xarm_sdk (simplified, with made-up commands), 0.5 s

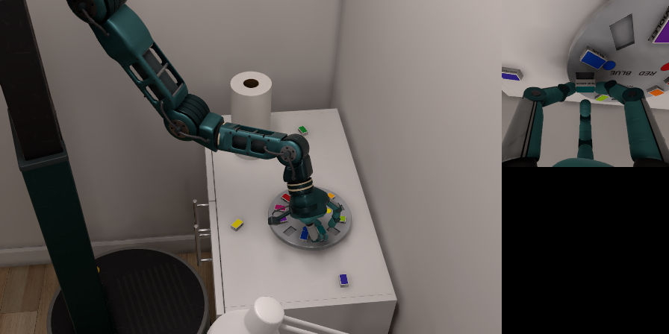R 481 -376 51, 45 -4 -89, 51 83 22, 27, tips 0 -24 152, 21 12 152, -15 9 149. Base. Camera -79 -1288 1255, 27 67 -69, 93 -37 0
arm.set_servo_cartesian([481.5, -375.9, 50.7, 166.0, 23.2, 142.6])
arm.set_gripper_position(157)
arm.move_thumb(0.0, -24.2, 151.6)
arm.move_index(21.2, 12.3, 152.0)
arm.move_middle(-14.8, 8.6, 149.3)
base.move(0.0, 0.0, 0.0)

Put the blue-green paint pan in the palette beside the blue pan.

arm.set_servo_cartesian([481.5, -375.6, 38.5, 166.0, 23.2, 142.1])
arm.set_gripper_position(154)
arm.move_thumb(0.0, -24.5, 151.1)
arm.move_index(22.2, 12.2, 152.0)
arm.move_middle(-14.3, 8.9, 149.2)
base.move(-0.1, 0.0, 0.0)
